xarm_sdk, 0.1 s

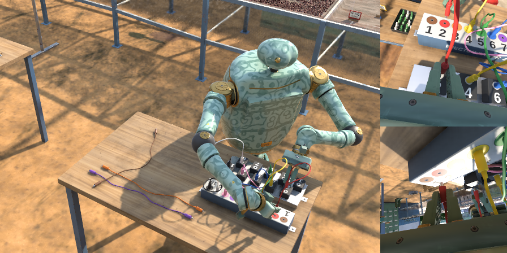R 607 -215 100, -14 75 -64, -98 -18 0, 12. L 494 -92 98, 49 -58 -65, -76 -64 0, 12. Base. Camera 1546 -949 1341, -74 29 -61, 34 94 4
right.set_servo_cartesian([606.6, -215.0, 99.9, 180.0, 49.9, -79.5])
right.set_gripper_position(89)
left.set_servo_cartesian([493.9, -92.4, 97.7, -179.9, -49.6, -50.0])
left.set_gripper_position(89)
base.move(0.0, 0.0, 0.0)

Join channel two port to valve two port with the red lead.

right.set_servo_cartesian([606.8, -214.3, 93.1, 179.9, 49.9, -79.5])
right.set_gripper_position(0)
left.set_servo_cartesian([493.8, -90.5, 92.5, -179.8, -49.6, -50.0])
left.set_gripper_position(3)
base.move(0.1, 0.1, 0.0)
